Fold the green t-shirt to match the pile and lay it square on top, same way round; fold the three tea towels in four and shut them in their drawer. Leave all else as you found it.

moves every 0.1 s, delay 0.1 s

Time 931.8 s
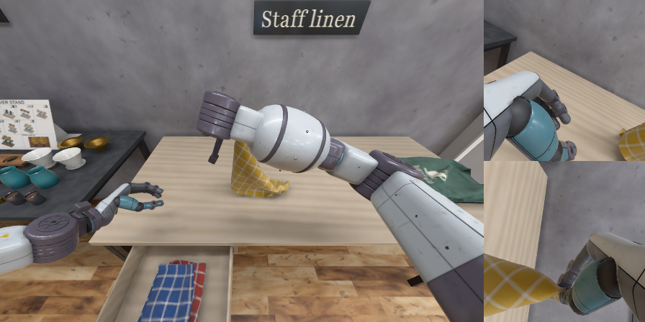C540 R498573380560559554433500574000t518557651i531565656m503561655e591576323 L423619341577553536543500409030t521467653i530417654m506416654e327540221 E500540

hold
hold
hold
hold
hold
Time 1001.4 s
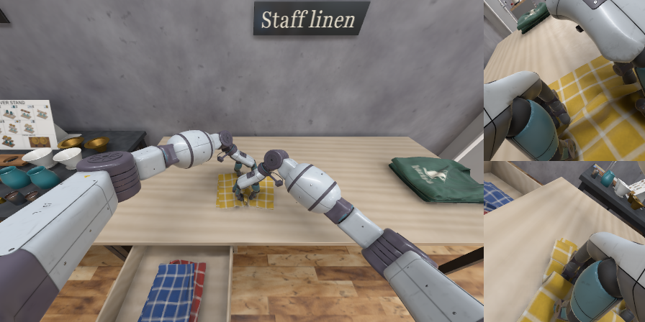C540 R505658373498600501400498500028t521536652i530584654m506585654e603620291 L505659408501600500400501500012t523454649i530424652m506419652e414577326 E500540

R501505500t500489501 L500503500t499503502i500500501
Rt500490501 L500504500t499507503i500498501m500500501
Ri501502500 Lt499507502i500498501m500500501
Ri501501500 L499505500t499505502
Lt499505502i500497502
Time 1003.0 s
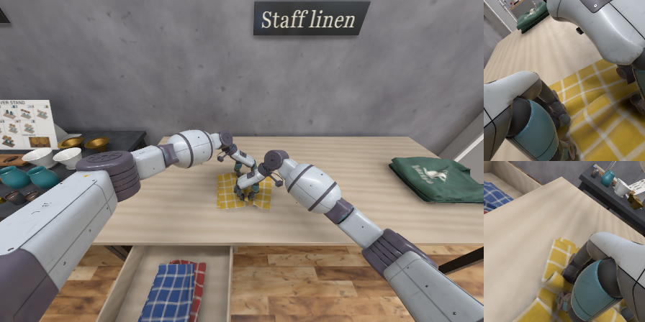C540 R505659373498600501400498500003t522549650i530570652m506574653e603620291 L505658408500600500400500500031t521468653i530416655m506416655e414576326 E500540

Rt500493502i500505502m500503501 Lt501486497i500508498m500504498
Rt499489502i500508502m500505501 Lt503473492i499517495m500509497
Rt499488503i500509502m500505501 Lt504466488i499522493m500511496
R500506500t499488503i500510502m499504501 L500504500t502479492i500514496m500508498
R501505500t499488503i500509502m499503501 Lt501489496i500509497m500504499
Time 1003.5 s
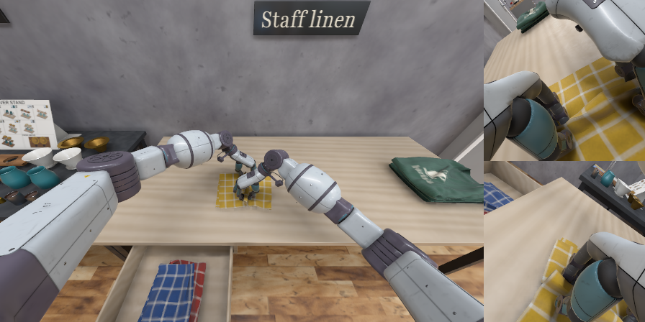C540 R505658373498600500400498500015t521542652i530576654m506579654e603620291 L505659408500600500400500500001t523449649i529428652m506426652e414576326 E500540

Rt500488503i500508502 L500505501t500495499i500506499m500501501
Rt500489502m501500500 Lt499500501i500503500m500500501
Rt500499501i500498500m500496500 Lt499500501
Rt501510498i500493498m500497499 Lt499501501i500501500
R501506501t502521494i500486496m500494498 Lt500502501m500500501
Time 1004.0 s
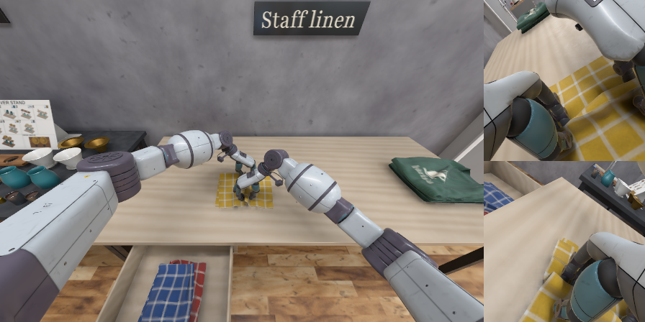C540 R505658373498600501400498500019t521539653i530579654m506578654e603620292 L505659408501600500400501500003t522451651i530429653m506426653e414576326 E500540

Rt503529490i500482494m501492497 Lt500503501i500499501
R499504500t504529487i500482493m501491496 Lt500498499i500502500m500501500
Rt504526488i500482493m500492497 Lt501491497i500505498m500503499
R500504500
R500505500t503524489i499483493 L499505500i500505499
Rt502521491i498484495
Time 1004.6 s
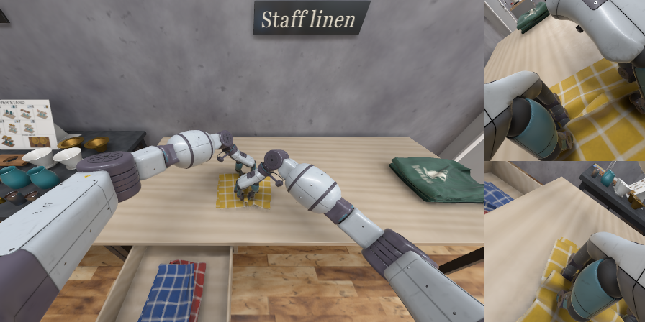C540 R505659373498600500400498500000t523552650i531572653m506573652e603620291 L505659408501600500400501500002t522451651i530429653m506427653e414576326 E500540

Rt501516494i498487496m501495499
Rt503525489i499481493m501492497 Lt501483494i500511496m500505498
R500506501t504528487i500480492m501491497 Lt503471487i499520491m501509496
Rt504529486i500479491m500490496 Lt504470486i499521491m501509496
Rt504530486 Lt504470486m500509497
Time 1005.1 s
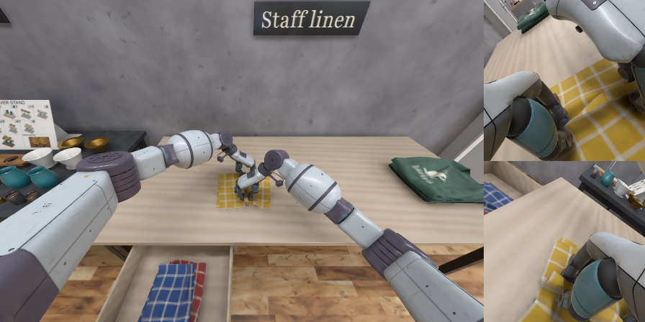C540 R505658373498600500400498500000t523551650i531571653m506572653e603620291 L505658408501600500400501500000t522450651i529429653m506431652e414576326 E500540

Ri498479491 Li500522491
R500505500 Lt504469485i500523490m500509496
Ri498478491 Lt504469485i501524490
Rm501490495 Lm501507497
Rt504531485 L499505502t505469485
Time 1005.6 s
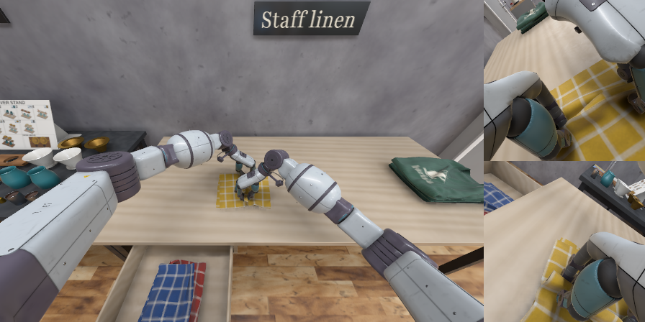C540 R505658373498600500400498500000t523551651i530571654m506572653e603620291 L505658408501600500400501500000t521449651i525429654m506434652e414576326 E500540

R500506500
Rm501489495 Lt505468485i504524490
hold
Lm501507497
Li504525489m501508496
Lt505468484
R500505500 L500505501
R500504500 L500503500
R500501501i499477490 L500501500
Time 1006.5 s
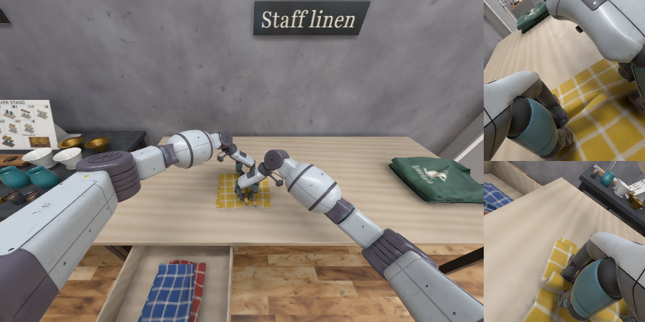C540 R505658373498600500400498500000t523551651i530571654m506571653e603620291 L505658408500600500400500500000t523448651i528429654m507435652e414576326 E500540

R500498501500500499500 L500498500
R499495500 L499495500
R499492499500499499500 L499493500
R500492499i493480491 L500492500
R500492500500500499500 L500492500500499501500
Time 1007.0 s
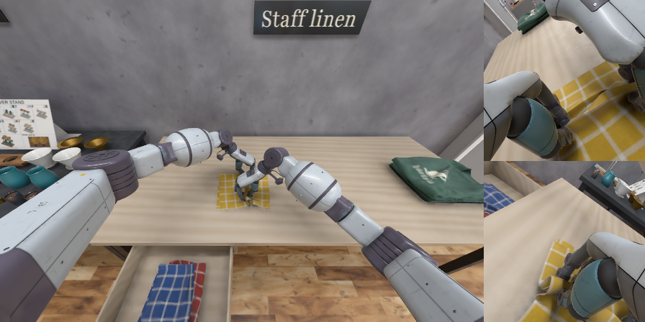C540 R505655373499600500400499499000t523552651i535570654m506570653e603618292 L505655407500600500400500500000t523448651i528429654m507435652e412574325 E500540

R500493501t503531485i494479491 L500493500
R500493501i496478490 L500494500
R500495500i496477490 L500495500
R500497500500500499500m501490496 L500496500
R500498499 L500498500
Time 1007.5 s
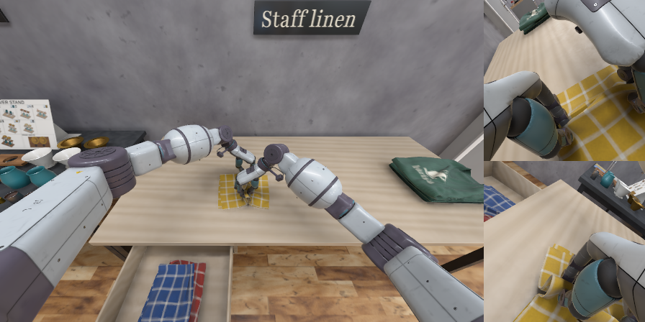C540 R505652373500600500400500500000t520553651i525573654m506570653e603617293 L505651407499600500400499499000t523448651i528429654m507435652e411573326 E500540

Ri504474489
R500500500
Rm501490495
hold
L500500500
R500497500 L500497500
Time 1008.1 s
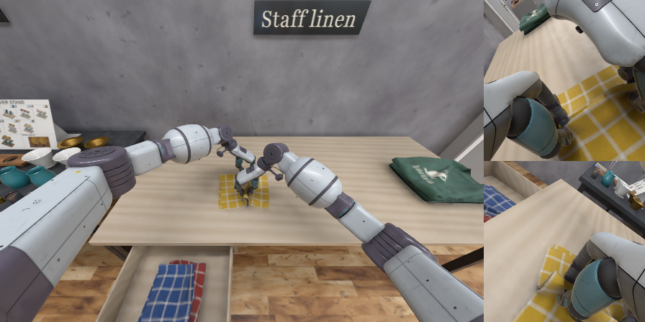C540 R505651373501600500400501500000t521553651i525573654m506570653e603617293 L505651407499600500400499499000t523448651i528429654m507435652e411572326 E500540

R500493500 L500493500
R500488500 L500488500
R500485499 L500485499e495490501
R500482500 L500482499e495488502
R500481500499500501500 L500481500500500499500e495489501
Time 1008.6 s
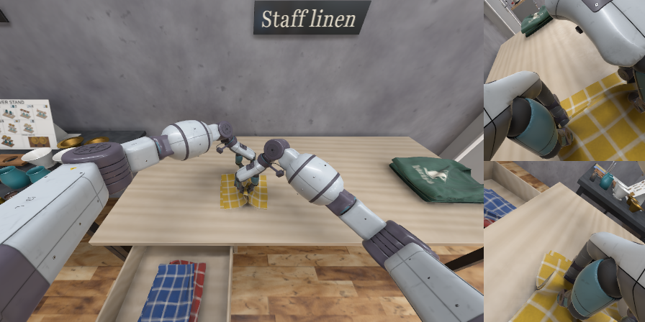C540 R505644373501600500400501500000t521553651i525573654m506570653e604615295 L505644407499600500400499499000t523448651i528429654m507435652e409568326 E500540

R500481500 L500481500
R500481500 L499482500
R500480500 L500481499
R500480500 L501480499
R500481500 L501481499
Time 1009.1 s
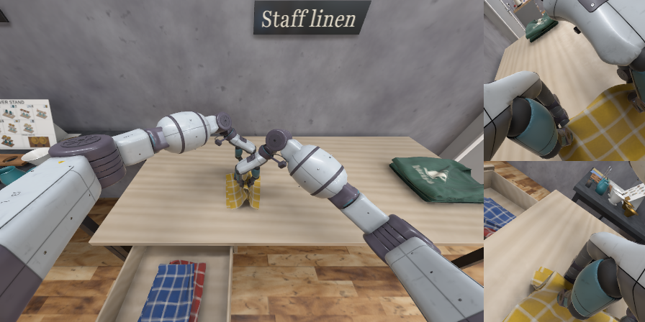C540 R505634373500600500400500500000t521553651i525573654m506570653e604611298 L505634407500600500400500499000t523448651i528429654m507435652e407563326 E500540

R500481499 L500481499
R500480499 L500480499e496487501
R500481498 L500480498e496486501
R500481497 L499481497
R500480497 L499481496
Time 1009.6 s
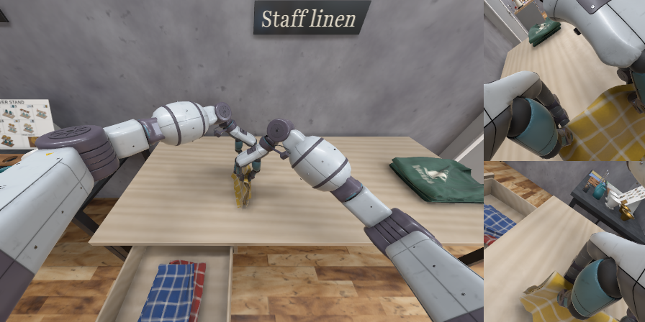C540 R505623372500600500400500500000t521553651i525573654m506570653e605607300 L505623406500600500400500499000t523448651i528429654m507435652e404557326 E500540

R500482497 L500483497
R500486497 L500485497
R500490498 L501489498
R500492499 L501492499
R500496499
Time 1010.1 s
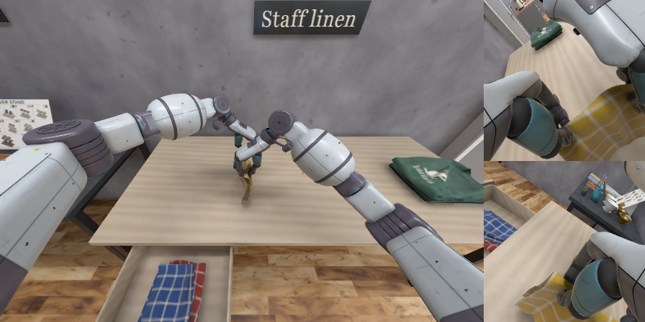C540 R505616370500600500400500500000t521553651i525573654m506570653e605605302 L505616404500600500400500499000t523448651i528429654m507435652e403554326 E500540

L499499500
hold
L500500500
hold
hold
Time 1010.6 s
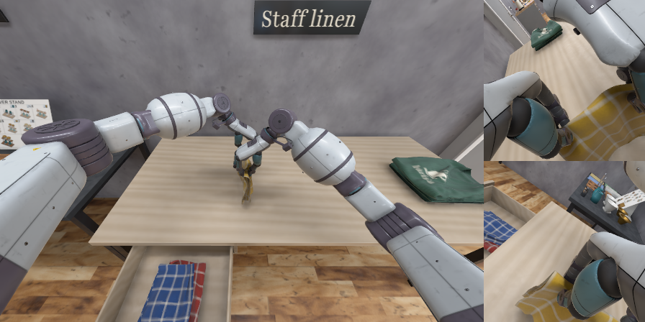C540 R505616370500600500400500500000t521553651i525573654m506570653e605605302 L505616404500600500400500499000t523448651i528429654m507435652e403554326 E500540

hold
hold
hold
hold
hold
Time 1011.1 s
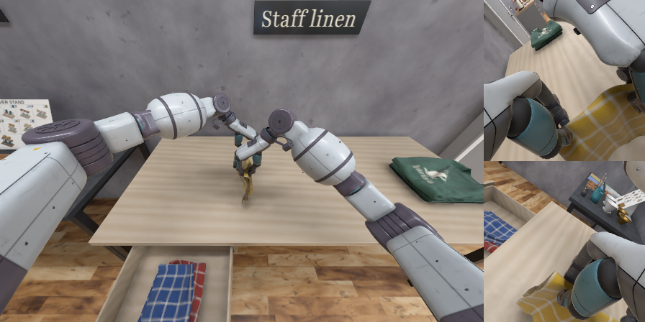C540 R505616370500600500400500500000t521553651i525573654m506570653e605605302 L505616404500600500400500499000t523448651i528429654m507435652e403554326 E500540

hold
hold
hold
hold
hold
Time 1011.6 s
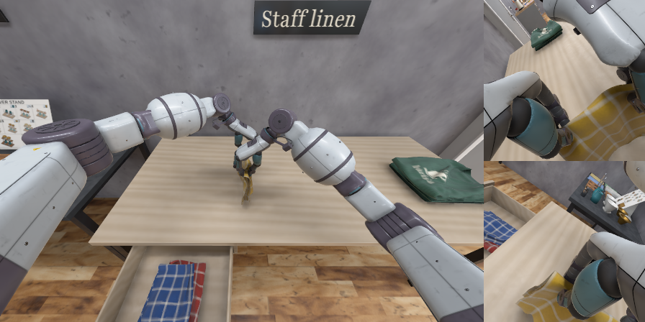C540 R505616370500600500400500500000t521553651i525573654m506570653e605605302 L505616404500600500400500499000t523448651i528429654m507435652e403554326 E500540

hold
hold
hold
hold
hold
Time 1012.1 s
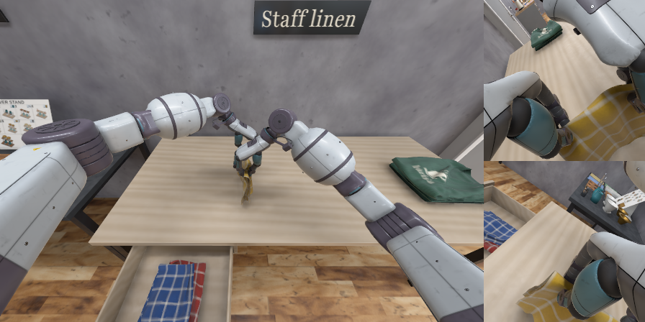C540 R505616370500600500400500500000t521553651i525573654m506570653e605605302 L505616404500600500400500499000t523448651i528429654m507435652e403554326 E500540

hold
hold
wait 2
R499499494 L499499494
R498498488 L498498488e489495496
R497497481 L497497481e484494494
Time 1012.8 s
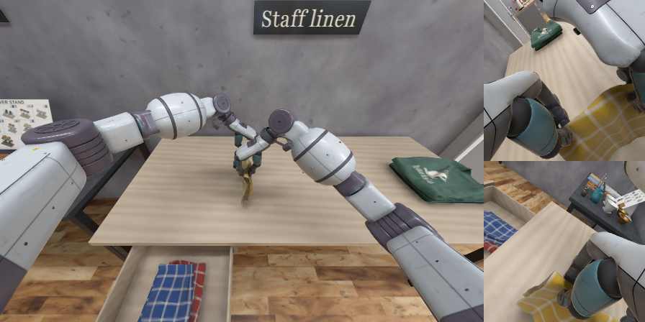C540 R504616368500600500400500500000t521553651i525573654m506570653e606605301 L504616402500600500400500500000t523448651i528429654m507435652e400553325 E500540

R496497477500500499500 L496496477e481496492
R495497473 L495498473500501499500e479498490
R495497472 L494497472
R494497472 L493498471
R493498471500500499500 L493498471
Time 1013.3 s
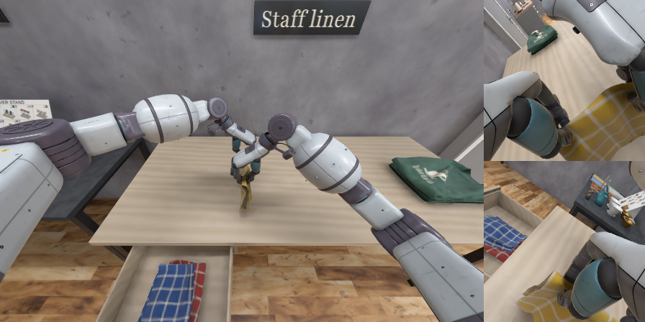C540 R502614356501600500400501500000t521553651i525573654m506570653e609608297 L502614390501600501400501500000t523448651i528429654m507435652e389552320 E500540

R492498472 L493498472e480496489
R491498472 L492498472e479495488
R491498472 L490499472e479497487
R490499473 L489498473499500499500e479498486
R488499474499500499500 L488498474
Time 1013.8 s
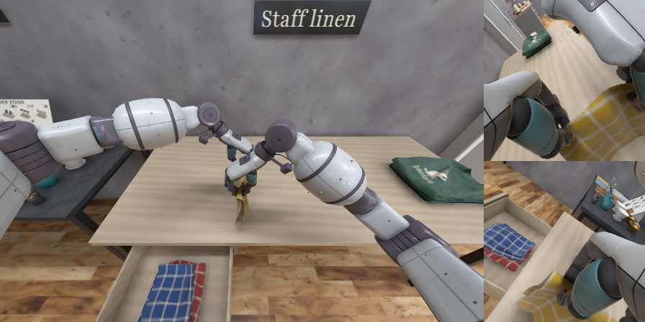C540 R498613340501600501400501500000t521553651i525573654m506570653e610610295 L497613374501600501400501500000t523448651i528429654m507435652e377550313 E500540

R487500474 L487501474499500499500
R487500474500500499500 L487501474
R486500474500500499500 L486500474499500499500
R485500474499499499500 L485499474500500498500e480499482
R485500475499499498500 L485500475e479498481
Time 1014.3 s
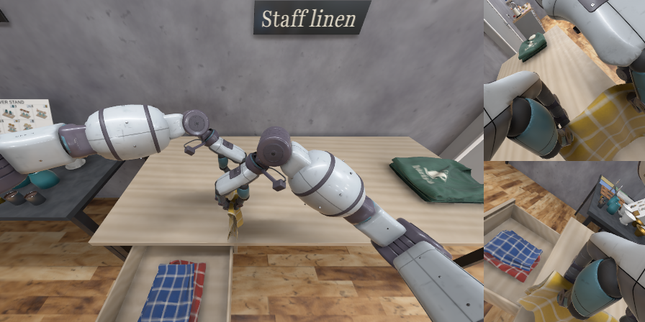C540 R491613326503600500400503500000t521553651i525573654m506570653e606613295 L490613360503600501400503500000t523448651i528429654m507435652e366550303 E500540

R484500475 L484500475499500499500e480499481
R484500475500500499500 L484501475499501499500e480500480
R484500475500500499500 L484500475e480500479
R484500475500500499500 L484500475499500499500e481500478
R484500474500500499500 L484500475499500498500e481500477
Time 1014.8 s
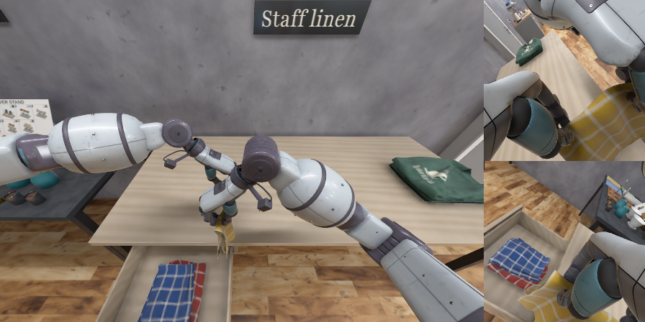C540 R482613312506600500400506499000t521553651i525573654m506570653e599615297 L482613346505600501400505500000t523448651i528429654m507435652e355550292 E500540

R484500475500500499500 L484500475
R485501475500500499500 L484502475499500499500
R485500476500500499500 L485500476
R485500475 L485500475500500499500
R485500475500500499500 L485501474500500498500
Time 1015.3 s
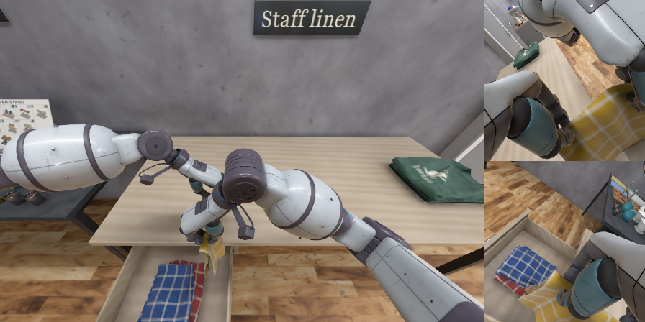C540 R474613299508600500400508499000t521553651i525573654m506570653e590618299 L474613333508600500400508500000t523448651i528429654m507435652e345550279 E500540

R484502472500500498500 L484502473
R484504471500500498500 L484504472499500498500e484497471
R483505471500500498500 L484506471
R484507470 L483507470499500499500
R484509471500500499500 L484509471499500498500
